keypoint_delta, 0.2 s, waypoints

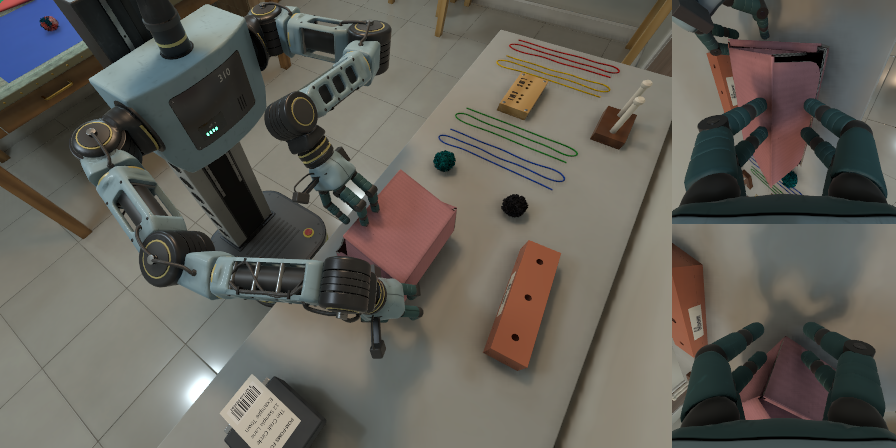R 69 629 184, 40 91 12, -92 40 4, 40, tips 19 -28 131, 19 28 131, -19 28 131, -19 -28 131. L 5 549 350, 48 80 -36, -66 60 45, 37, tips 19 28 131, 19 -25 132, -19 -26 132, -19 28 131. Base. Camera 688, -6 86 51, 100 7 0

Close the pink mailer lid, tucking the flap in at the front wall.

R501501499505499500496503500t500500500i500500500m500501500r500500500 L504512497501496498486513508t500500500i500507499m500514497r500500500 B500500500
